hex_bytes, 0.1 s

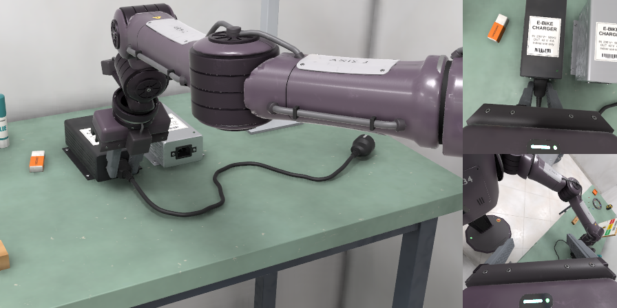R 300 166 987, -46 75 -48, -89 -42 19, 110. L -159 568 1123, -20 92 34, 88 1 48, 25. Camera 600, 1 43 90, 100 -3 0

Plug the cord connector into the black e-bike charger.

7FB8038008008008000007E98037F57FD7E77F9FFF
